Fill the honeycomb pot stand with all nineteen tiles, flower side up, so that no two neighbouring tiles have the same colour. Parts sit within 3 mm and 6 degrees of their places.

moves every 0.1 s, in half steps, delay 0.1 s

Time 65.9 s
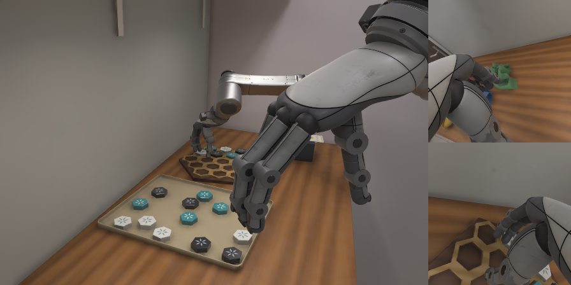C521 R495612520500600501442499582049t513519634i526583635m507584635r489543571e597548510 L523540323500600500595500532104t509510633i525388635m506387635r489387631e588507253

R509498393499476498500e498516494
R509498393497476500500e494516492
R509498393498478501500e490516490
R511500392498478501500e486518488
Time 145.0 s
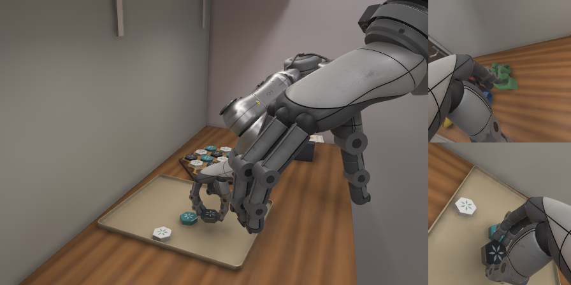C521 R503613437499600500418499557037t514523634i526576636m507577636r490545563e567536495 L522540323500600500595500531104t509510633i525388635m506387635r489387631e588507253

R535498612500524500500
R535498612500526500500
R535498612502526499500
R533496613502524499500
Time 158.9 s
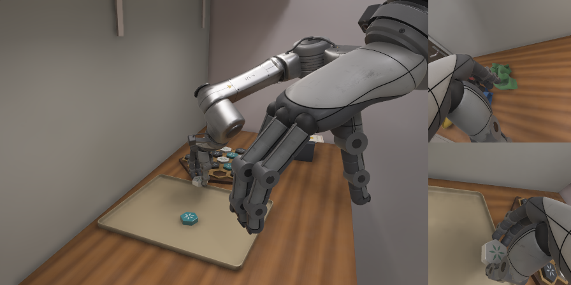C521 R497613481500600500458500591037t514524635i526578636m507577635r490545562e575523503 L522540323500600500595500531104t509510633i525388635m506387635r489387631e588507253

R545500586500494500500
R543502580500492500500
R540502573500492500500
R532504556500492500500
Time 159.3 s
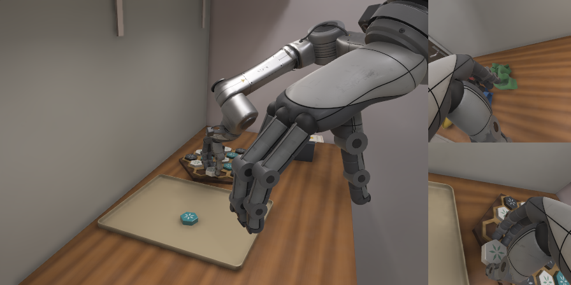C521 R505614498500600500453500588037t514524635i526578636m507577635r490545562e585514508 L522540323500600500595500531104t509510633i525388635m506387635r489387631e588507253

R522506536500494500500
R512504519
hold
hold
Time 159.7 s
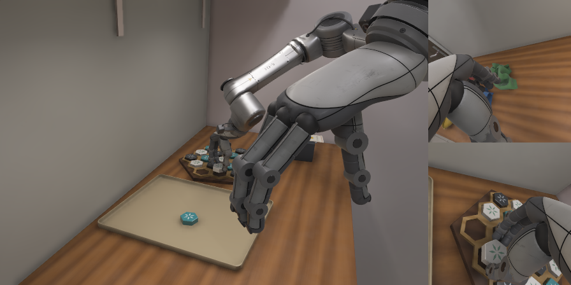C521 R509615505500600500450500586037t514524635i526578636m507577635r490545562e587512509 L522540323500600500595500532104t509510633i525388635m506387635r489387631e588507253

hold
R503504498501504502500
R503512498501508502500t500507498i499496499m500498499r500501500
R503514498t500502500i500499500m500499500
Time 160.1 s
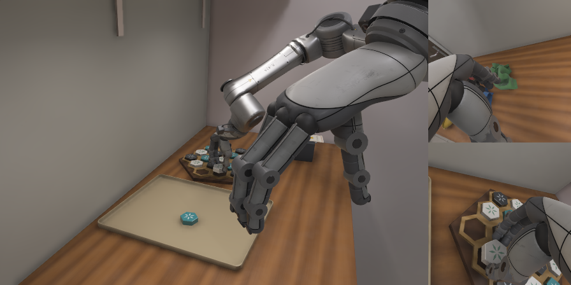C521 R509617505500600500452500588037t514524635i526578636m507577635r490545562e587513509 L522540323500600500595500532104t509510633i525388635m506387635r489387631e588507253

R502512499t500499500i500501500m500501500r500499500
Rr500499500
R504502499i500501500m500501500
R504498499500500500500t500499500i500501500m500502500
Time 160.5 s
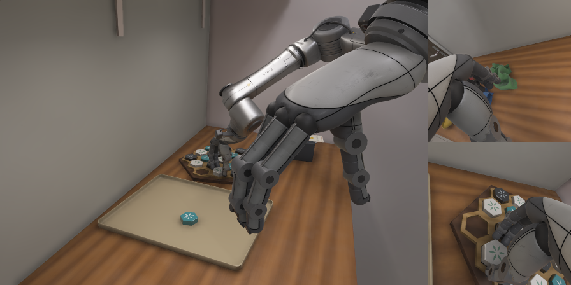C521 R509619505500600500453500588040t514523635i526580636m507578635r490545562e586515509 L522540323500600500595500531104t509510633i525388635m506387635r489387631e588507253

Rt500497500i500503500m500504500
R502494499t499496500i500503500m500505500
R502492499t500497500m500505500
Rt500499500
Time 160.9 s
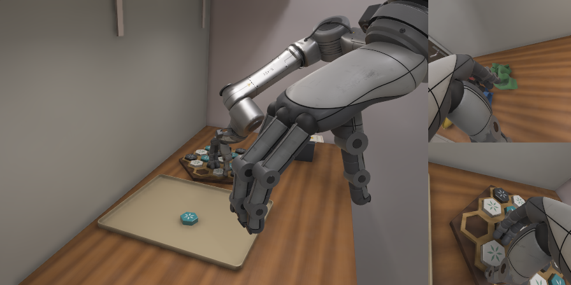C521 R509618505500600500453500588046t513519635i526582636m507581635r490545562e586515509 L522540323500600500595500532104t509510633i525388635m506387635r489387631e588507253

Rm500504501
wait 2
R502492499m500504501
R502486499t500498500i500501500m500506501r500500502
R499480496500498500500m500507501r500499505
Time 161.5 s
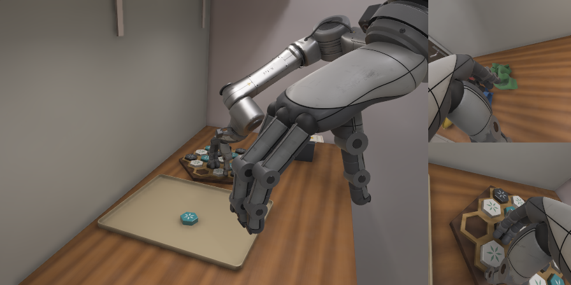C521 R509617505500600500453500588047t513519635i526583636m506582635r490545562e587514509 L522540323500600500595500532104t509510633i525388635m506387635r489387631e588507253

R499476488500496500500r500499506
R493478468500492500500t500500499m500505500r500499506
R487482447500488500500m500499500
R480488427500486500500m500495500r500500503
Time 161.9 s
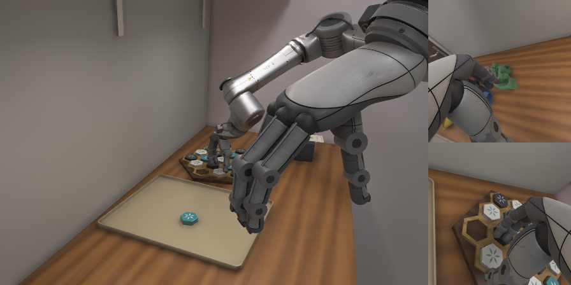C521 R508613501500600500450500586052t513518634i526584636m507589636r490543569e586513508 L522539323500600500595500532104t509510633i525388635m506387635r489387631e588507253

R476492415500486500500
R474496409500486500500m500497499
R474496409500486500500
R474498412500486500500
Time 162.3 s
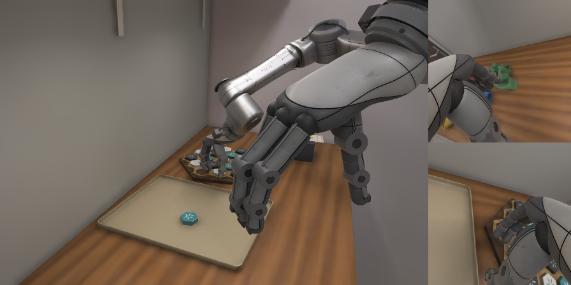C521 R503612486500600500442500582049t513518634i526584636m506584636r490543571e581517506 L522540323500600500595500532104t509510633i525388635m506387635r489387631e588507253

R475498411500486500500
R475498411500486500500
R475498411498486501500
R474500412498486501500
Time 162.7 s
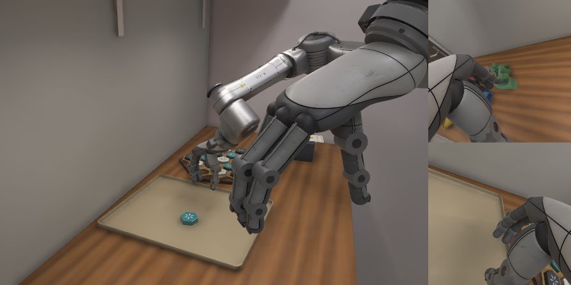C521 R496612465500600500433500574049t513518634i526584636m506583635r490543571e572527500 L522540323500600500595500532104t509510633i525388635m506387635r489387631e588507253

R475502411500486500500
R477506417501486502500
R480508424501486502500
R485508444498486501500
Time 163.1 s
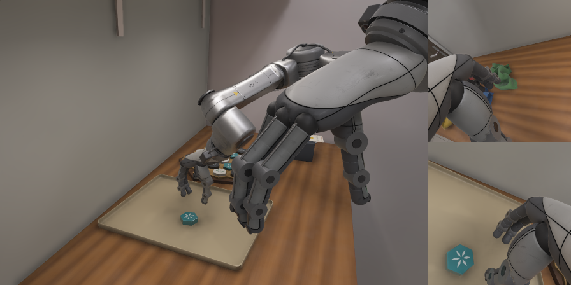C521 R490614448500600500426500567049t513518634i526584636m506583635r490543571e563534492 L522540323500600500595500532104t509510633i525388635m506387635r489387631e588507253

R489506463498488501500
R498504484
hold
hold
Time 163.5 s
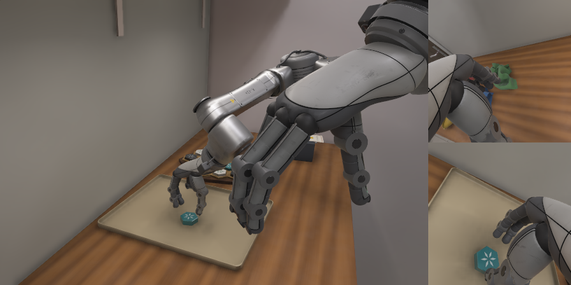C521 R488615441500600500422500562049t513518634i526584636m506583635r490543571e561536490 L522540323500600500595500532104t509510633i525388635m506387635r489387631e588507253

hold
R503512498
R504524499500498500500
R506528498
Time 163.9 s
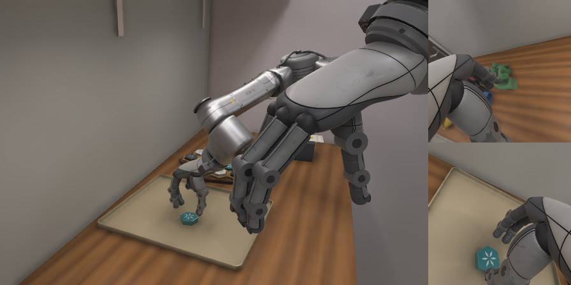C521 R488617441500600500422500562049t513518634i526584636m506583635r490543571e561537489 L522540323500600500595500532104t509510633i525388635m506387635r489387631e588507253

R504520499t500501500i499497499m500499500
R502512499t501504500i499493499m500496500
R502506499i500494500
Rt501504500i500496500m500496500
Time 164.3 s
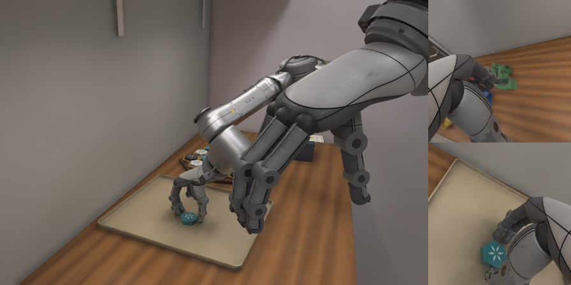C521 R489621441500600500421500562046t513519634i525580635m506582635r490543571e561539489 L522540323500600500595500532104t509510633i525388635m506387635r489387631e588507253

Rt500503500i500496500m500496500
Rt500503500i500495500m500496500
Rt500499500i500501500m500496500
Rt500499500i500501500m500499500
